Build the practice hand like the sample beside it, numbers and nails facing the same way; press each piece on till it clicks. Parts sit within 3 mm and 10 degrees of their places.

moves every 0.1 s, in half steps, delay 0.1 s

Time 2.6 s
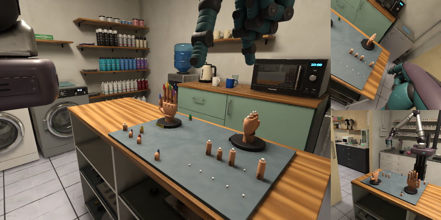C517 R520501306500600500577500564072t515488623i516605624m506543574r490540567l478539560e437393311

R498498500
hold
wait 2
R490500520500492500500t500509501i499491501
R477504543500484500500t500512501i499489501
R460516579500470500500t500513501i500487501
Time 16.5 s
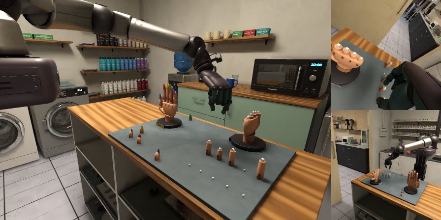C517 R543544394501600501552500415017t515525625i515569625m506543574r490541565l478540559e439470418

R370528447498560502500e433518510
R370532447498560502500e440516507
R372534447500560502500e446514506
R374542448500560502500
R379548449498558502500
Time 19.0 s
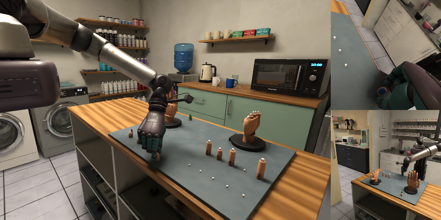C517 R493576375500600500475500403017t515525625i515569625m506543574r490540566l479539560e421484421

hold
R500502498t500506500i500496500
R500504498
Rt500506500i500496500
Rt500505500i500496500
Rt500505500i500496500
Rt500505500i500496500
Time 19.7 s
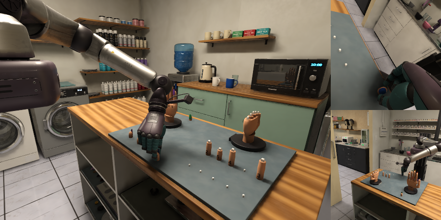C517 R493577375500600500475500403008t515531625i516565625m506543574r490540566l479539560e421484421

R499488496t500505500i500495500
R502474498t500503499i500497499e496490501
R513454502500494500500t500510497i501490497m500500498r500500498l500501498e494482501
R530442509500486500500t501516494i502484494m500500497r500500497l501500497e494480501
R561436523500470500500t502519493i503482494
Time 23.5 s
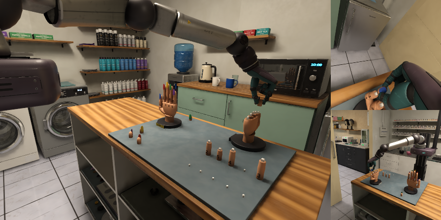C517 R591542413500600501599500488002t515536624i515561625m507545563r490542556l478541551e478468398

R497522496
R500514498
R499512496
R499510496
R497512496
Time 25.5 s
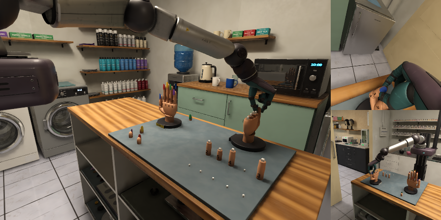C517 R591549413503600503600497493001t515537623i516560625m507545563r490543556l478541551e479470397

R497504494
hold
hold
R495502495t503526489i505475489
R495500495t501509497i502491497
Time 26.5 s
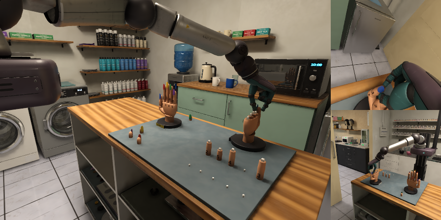C517 R589545411501600503600499494009t515531624i515566625m507545564r490543556l478541551e477465398

R428456440498470500500i500503500m499500507r500498507l501498506
R404474422498460500500i500499500m499500506r500499503l500499503
R395494416498456502500m500500505r500497504l501498503
R405508424498460502500r500499503l501499503
R419512436498464502500m500500502r500499503e541402350
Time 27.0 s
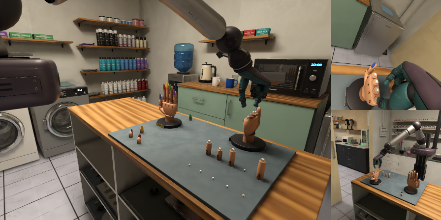C517 R571540396500600502598499521017t515525625i515569625m507544573r490540563l479539557e477431381

R429516446498468500500e547434337
R432520450498470500500r500500502
R436520453498472500500m500500501l500501501e548484312
R441518456498472500500e534504335
R439528456500472500500e528522354
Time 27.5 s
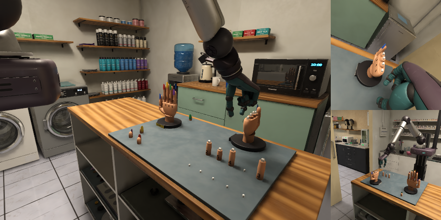C517 R556544384500600500590500543016t515525625i515569625m506543574r490540566l479539559e488422341

R432552450500470500500e532550344
R436570451500472500500e533574349
R455582466502480500500e534590386
R476576482e530584429
R489560496500496500500e524566465
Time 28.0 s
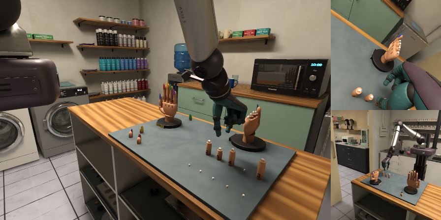C517 R545559375500600500582500558016t515525625i515569625m506543574r490540566l479539560e495437313

R496536499
R496516499
hold
hold
hold
hold
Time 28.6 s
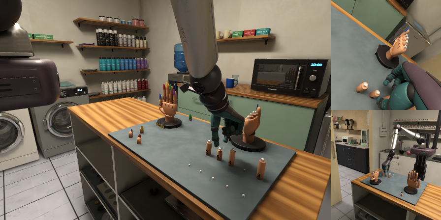C517 R544564375500600500581500558016t515525625i515569625m506543574r490540566l479539560e497442310

hold
R498500502
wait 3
R498510498
R497522496
R497534496
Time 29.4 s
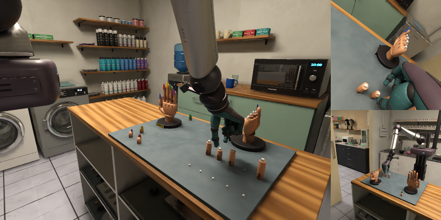C517 R544565375500600500581500558016t515525625i515569625m506543574r490540566l479539560e497444310

R498536498
R498532500
R498524500
hold
hold
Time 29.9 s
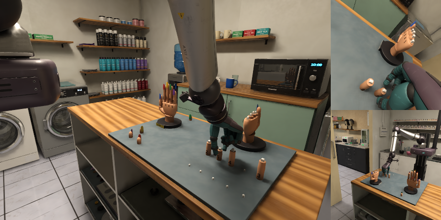C517 R544573375500600499581500558016t515525625i515569625m506543574r490540566l479539560e499451308

hold
R498502500t500506500i500495500
R498504500
Rt500506500i500495500
Rt499506500i500495500
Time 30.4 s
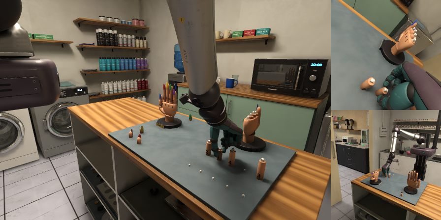C517 R544574375500600500581500558009t515530625i515564625m506543574r490540566l479539560e500452308

Rt499505500i500495500
Rt500505500i501495500
R498488498t500502499i500498499
R498474500t501509497i501492497m500500499r500501499l500500499
R503452504500508500500t502516495i502486495m500500497r500500497l500500497
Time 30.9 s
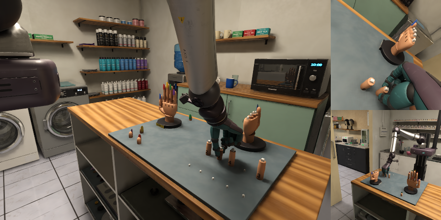C517 R544572375500600500581500558004t515534625i515561625m506544574r490540566l479539559e499450309

R508434509500518500500t502520493i503482494l501500497
R524422520500540500500m500500497r500500497e483422564
R536422530500560500500i503482493m500500497r500500497l501501498
R547426536500574500500m500500497l500500498
R552432539500580500500t503518493m500500497r500500497l500500498e484452613
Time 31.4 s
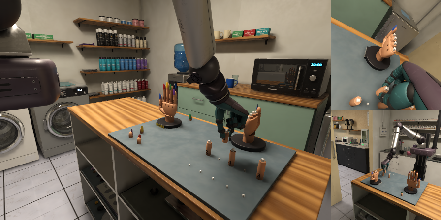C517 R551556379500600500596500528002t514535624i516560625m507544570r490540562l479540555e496434324

R552436539500584500500t503519493m500500497r500500497l500500498e490476598
R552442539500584500500e499498582
R550444539498584500500m500500497r500501497l500501498e506516574
R550448539498584500500e513534571
R550452539498584500500m500500497l500501498
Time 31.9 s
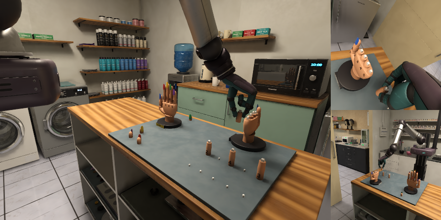C517 R563543389500600500593500463002t515535624i516560625m507544566r490541558l478541553e495433343

R550456539500582500500
R543464535500574500500m500501498r500501499l500501499
R533476526500560500500
R519496515500538500500
R507510505m500500499r499502499
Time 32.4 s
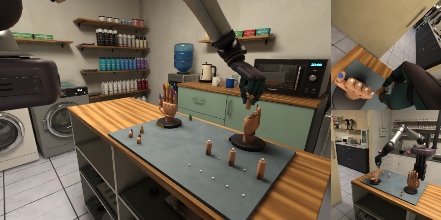C517 R573536396500600500562500421002t515535624i516560625m507545563r490542556l478542551e498446358

R502512498
R500506498
hold
hold
R498498498
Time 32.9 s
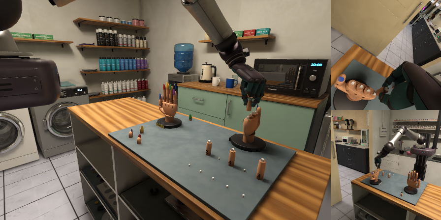C517 R573538396500600500560500420002t515535624i516560625m507545562r490543556l478542551e498448359

R498500498498502498500
R497506496493508497500
R497516496489514496500
R498520498487518496500
R498522498485520497500
R498520498489514498500
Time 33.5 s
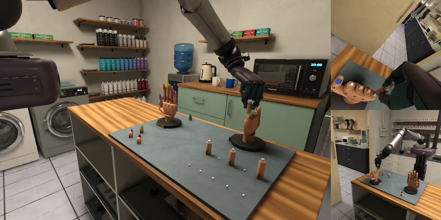C517 R573541396502600492552492415002t515535624i516560625m507545562r490543556l478542551e498455365

R498516498
R497512496
R497510496
R498512498
R498514498500500500500
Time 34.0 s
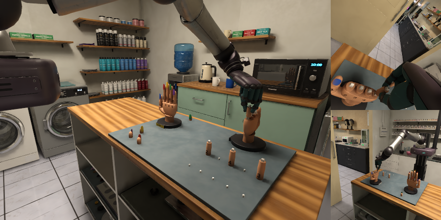C517 R573544395502599490549490413002t514535624i516560625m507545562r490543556l478542551e498458367

hold
hold
R498510498
R498508498t504517494
R498506502496500503500
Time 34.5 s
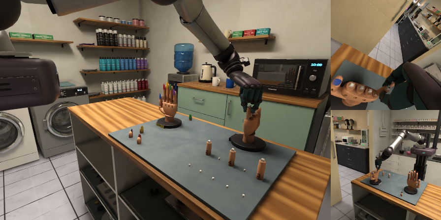C517 R573544396503599490549490413002t514536624i515561625m507545562r490543556l478542551e498458367

R499504504495500505500
R499506504
R498510502498500502500
R498514500
R496518501
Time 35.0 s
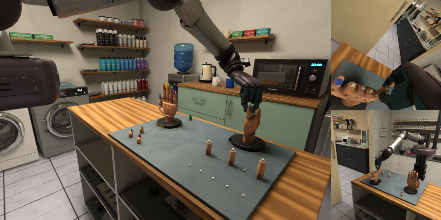C517 R573544396501599487548488413002t514536624i515561625m507545562r490543556l478542551e498461369

R496520499
R496522499
hold
R496522501t503517494
hold
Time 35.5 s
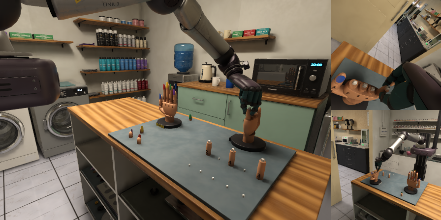C517 R573546396501599487549488413002t514536624i515561625m507545562r490543556l478542551e498463370

hold
R498502498
R498498498
R498488498
R498478498
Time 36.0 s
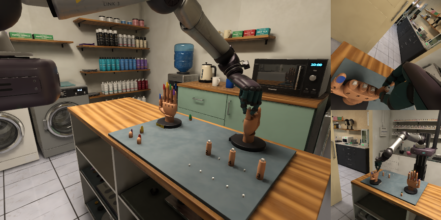C517 R573546396500599487549488413002t514536624i515561625m507545562r490543556l478542551e498462369

R497468496
R497466496
hold
R498488498
hold
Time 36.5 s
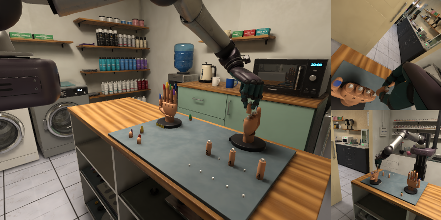C517 R573540396500599487549489413002t514536624i515561625m507545562r490543556l478542551e498458368

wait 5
R499500496
hold
hold
hold
hold
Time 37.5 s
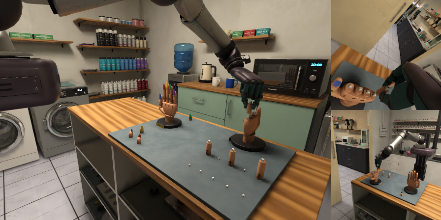C517 R573540396500599487549489413002t514536624i515561625m507545562r490543556l478542551e498458368

R497506496501502496500
R495514495503504493500
R495516495
R497514496
R500512498
R500510500
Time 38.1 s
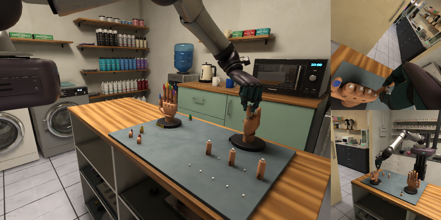C517 R573544396503599488547488412002t514536624i515561625m507545562r490543556l478542551e498459368

R498510500
R498512498
R498512498
hold
hold
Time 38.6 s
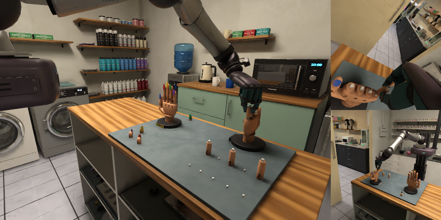C517 R573544396503599488547488412002t514536624i515561625m507545562r490543556l478542551e498460368

R498510498
R498508500
R498504502498500500500
R499502504
R499506504498500500500
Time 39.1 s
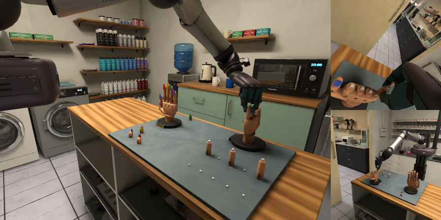C517 R573544396503599488547488412002t513536624i515561625m507545562r490543556l478542551e498460368

R498510502
R496514501
R496516501
R496520501
R496522501
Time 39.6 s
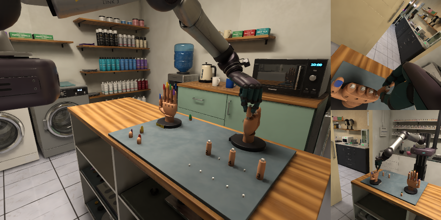C517 R573544396504599487546487412001t512537623i515561625m507545562r490543556l478542551e498461370

hold
hold
hold
R496516501
R496512501
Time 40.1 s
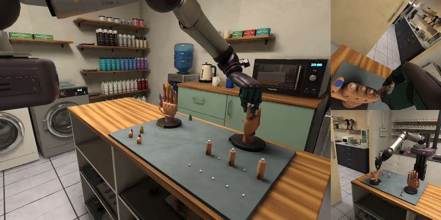C517 R573544396504599487546486412001t512538623i515562625m507545562r490543556l478542551e498462370

R496502501
R496490501
R496480501
R496474499
R497476496
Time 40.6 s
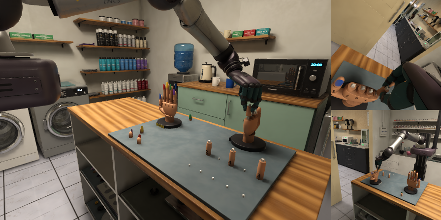C517 R573543397503599487547487412002t513536624i515561625m507545562r490543556l478542551e498460369

hold
hold
hold
R483502507500498500500
R464510517500496500500
R437530532502492500500
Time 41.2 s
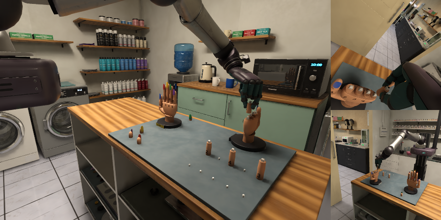C517 R572541397503599487547487413002t513536624i515561625m507545562r490543556l478542551e497457369

R417552544504488499500
R406568550504486499500t502518493
R404576550504486499500e484502534
R409584547504488499500e484516535
R416588542504490499500
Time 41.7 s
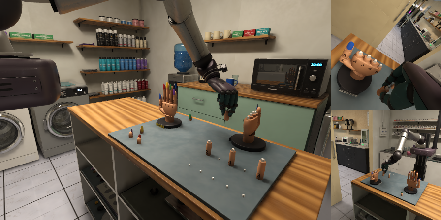C517 R553554408505599490555489417002t512536624i515561625m507545562r490543556l478542551e494455374

R438588530504492499500
R461580518
R483562507
R494542501
R500524498
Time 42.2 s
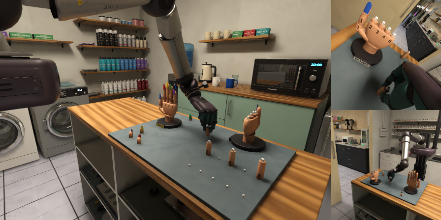C517 R543572414506599492559490420001t512537624i515561625m507545562r490543556l478542551e493465379

R500516498
hold
R498504498
hold
hold
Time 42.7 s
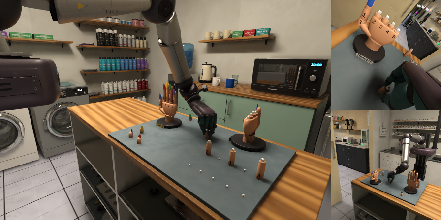C517 R543574414506599492559490420001t512537623i515561625m507545562r490543556l478542551e493466379

R497500496t502509497i501490497
R497498496t501500500i500499500
R497496496t500498500i500502500
R498492498t500496500i500504500
R500486498t501489500i500509500m500500502r500499502l500499501
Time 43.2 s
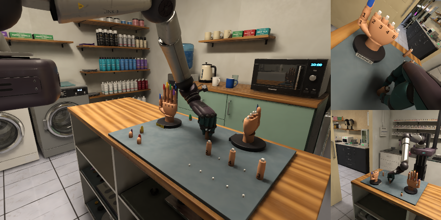C517 R542574414506599492559490420004t512535624i515563625m507545562r490543556l478542551e493466379

R500480498t503488500i500510500m500499507r501497503l501498505
R500470498t503491501i500505500m500498508r500499505l500499503
R500460498m500499508r500499503l501499506
R500458498i500498500m499500505r500501505l501499504
R499462496m499501504r500499505
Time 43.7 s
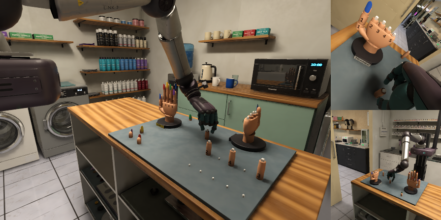C517 R542568414506599492559490420020t514523625i515571625m507543571r490541561l478540556e493460378

R499476496r500499505l500500502
Rl500500501
Rl500500501
hold
hold
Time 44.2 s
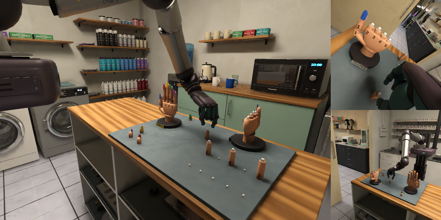C517 R543564413506599492559490420020t515523625i515571625m506544574r490540566l479539559e493458377

R497510494509500506500
R498520488516500511500
R500528488514500512500
R499532492
R498532498
R498528498
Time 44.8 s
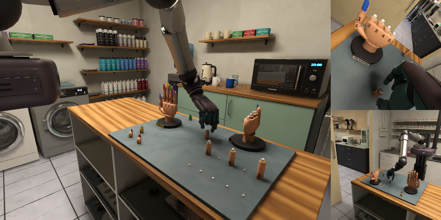C517 R542570412500600499559500419020t515523625i515570625m506544574r490540566l479539559e496461373

R500518498
hold
hold
hold
R498500498t501506500i500495500
R498504498
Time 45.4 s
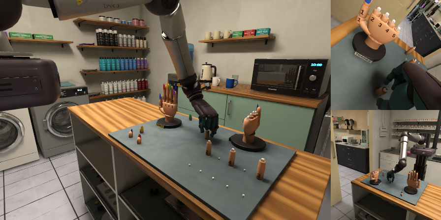C517 R542573412500600499559499419019t515523625i515570625m506544574r490540566l479539559e496462374

Rt500506500i499495500
Rt500505500i500495500
Rt500505500i500495500
R500496498t500505500i501494500
R500486498t500505500i501494500
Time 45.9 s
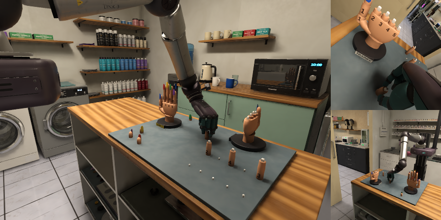C517 R542574413500600499559499419008t515531625i515563626m506544574r490540566l479539559e496463374

R500472498t500505500i501494500
R503452495t500507498i500493498m500500499r500500499
R512434490502502500500t501513495i502487495m500500497r500500497l500500497
R534416477502508500500t502519492i503481492l501500497
R557404467500514500500i503482493m500500497r500500497
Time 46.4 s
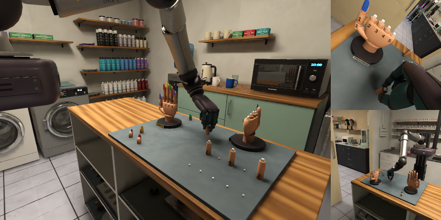C517 R544565412500600500558500419003t515534625i516559626m506544573r490540564l478539558e496455370

R575402457500518500500t502520493i503481493m500500497r500500497l501501498
R583408452500520500500m500500497l501501498
R588414449500520500500m500500497r500500497l500500498
R590418449500520500500m500500497r500500497l500500498
R581434452500520500500
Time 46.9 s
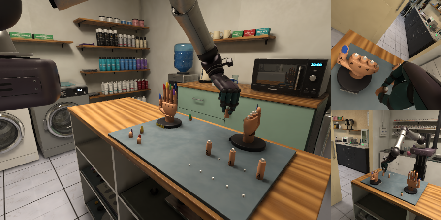C517 R559546403500600500548500412002t515535624i516559626m506544569r490540561l479540555e497451364

R566452459500516500500i503481492m500500497r500501497l500501498
R540482474500510500500
R518504488m500500497l500501498
R504512497
Rm500501498r500501499l500501499
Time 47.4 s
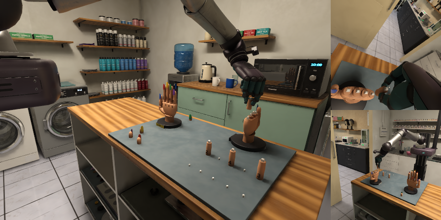C517 R573537396499600500538500407002t515534624i518559626m506545565r490541557l478541552e499455363

R498502498500500498500
hold
Rt503519493r499502499
R498500498
R496510499493506497500
